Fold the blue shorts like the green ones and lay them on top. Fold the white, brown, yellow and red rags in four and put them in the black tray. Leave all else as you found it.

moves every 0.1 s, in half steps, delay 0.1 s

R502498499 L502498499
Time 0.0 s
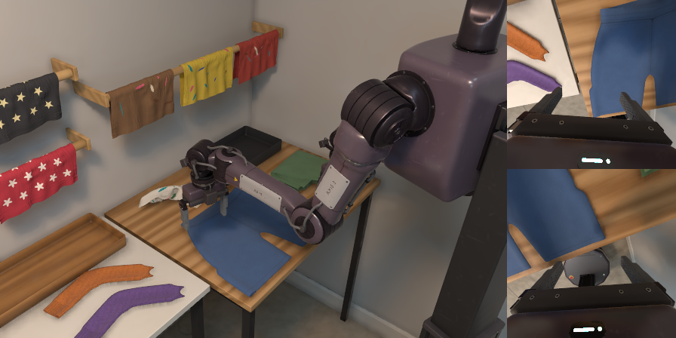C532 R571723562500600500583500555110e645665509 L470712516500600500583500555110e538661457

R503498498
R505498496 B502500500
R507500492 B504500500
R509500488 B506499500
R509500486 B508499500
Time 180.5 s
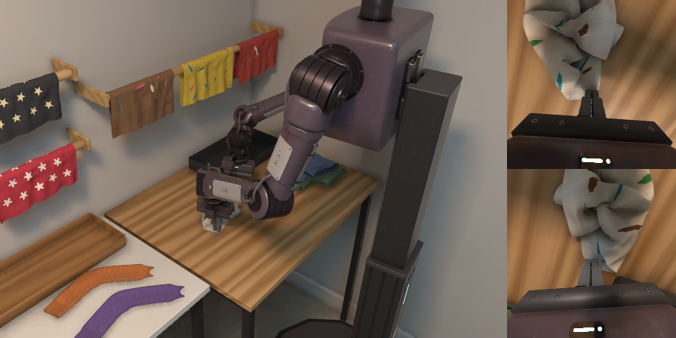C532 R492750604496599490403499525002e560645606 L477750553504599510592500461002e513662477

Le533508510
Le536508512
Le534506514
R506498499 L503500497e527504510
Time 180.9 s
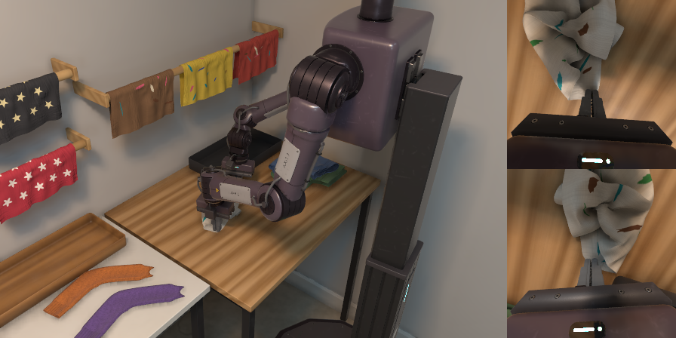C532 R492750604496599490403499525002e560645606 L477750553504599510592500461002e520664478

R506486499500502502500 L501488496500500502500e516504500
R501468498503506503500 L497470497501498506500e512502491
R501450498503506505500 L495450497502496508500
R501442496504508507500 L496442499500496508500
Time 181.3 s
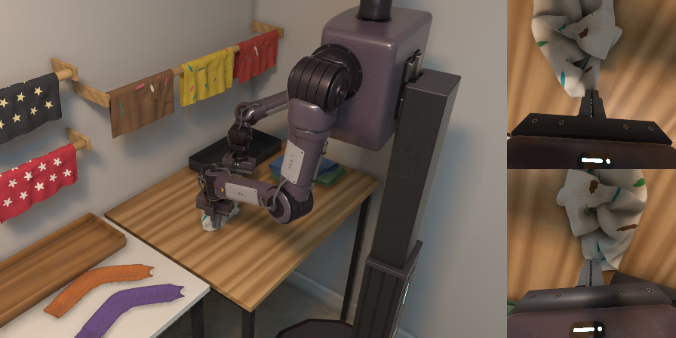C532 R492746603495599491404497528002e564645609 L476746552501599511593503462002e525665478

R501440498504508507500 L492440500500496508500
R498440499504508507500 L488442501502496508500
R497442497504508507500 L486444501502498510500
R495444497504506509500 L486444501502502510500
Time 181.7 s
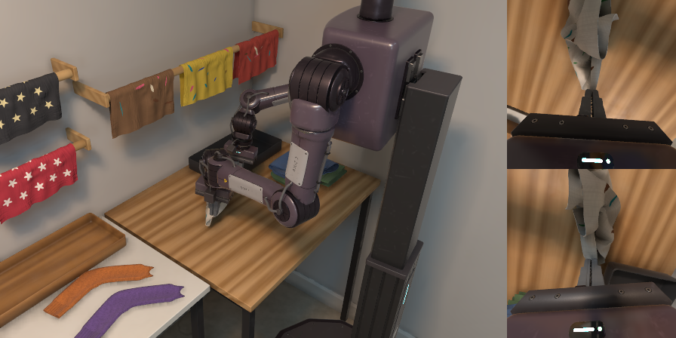C532 R492733603488599495406491534002e572645615 L474733553495599512593509465002e528665475

R494444500504506509500 L484442502504504509500
R494444500504506509500 L482444502504506509500
R492444500504506509500 L481446505504506509500
R490444500502506510500 L477444506504506509500
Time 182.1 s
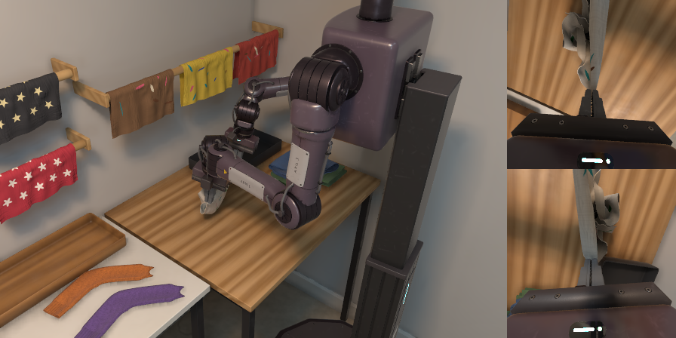C532 R490720603481598499409483538001e577644618 L470720554488598515591517462002e529665473

R488444501502506510500 L477444506502506510500
R488446501504506507500 L477444506502506510500
R488446501504506507500 L479444505504506509500
R488444501504506509500 L479446505504506509500
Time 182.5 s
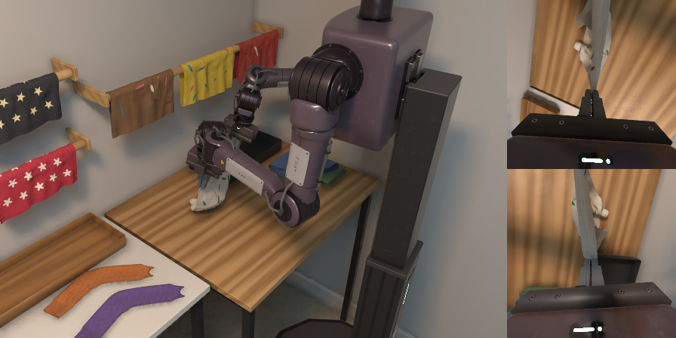C532 R487708604474597502412476541001e578642620 L464708555482597518588525459002e528665475

R488444501504504509500 L479446505504506509500
R488444501504504507500 L479446507504504507500
R488444503506506507500e483478515 L479444507504504507500
R486446503504506507500e481466523 L479446505504506509500
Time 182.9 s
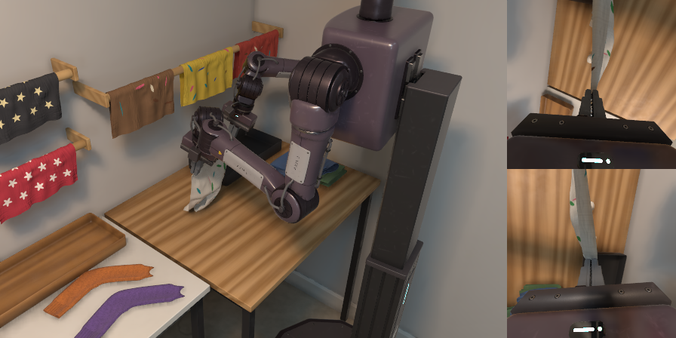C532 R484696604468595506416469544001e577640621 L459696557477595522584531456002e528665479

R486446503504506507500e481464523 L477446508504506509500
R488448501504506507500e481464521 L479448507504504507500
R490454500504504507500e482464519 L481454505504504507500
R490462502503502505500e483468516 L484462504503504505500
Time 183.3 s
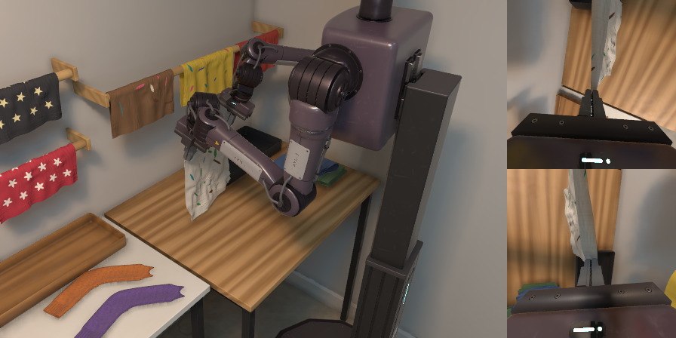C532 R481684605463592511420463547001e573633627 L454685559472592526581537454002e527664485

R494470501503502503500e486476510 L488470503503502503500
R498482499e491484506 L494482501501502504500
R500492498
L501498498
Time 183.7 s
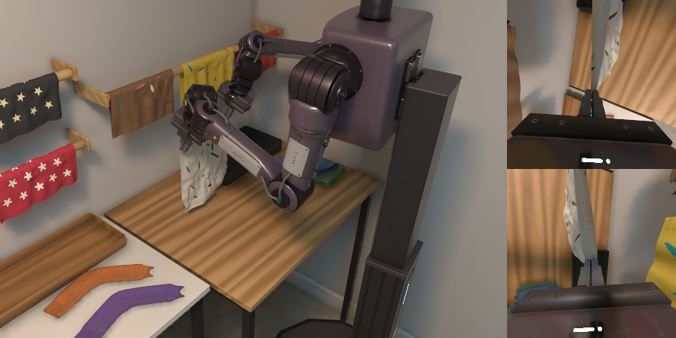C532 R479679606461591513421460547001e571627629 L452679560470591528578540453002e527664489

hold
hold
hold
hold
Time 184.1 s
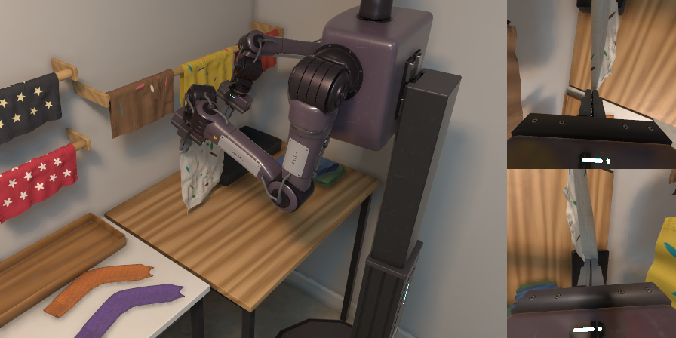C532 R479679606462591513421460547001e571627629 L452679560470591528578540453002e526664488

hold
L501500496
hold
hold
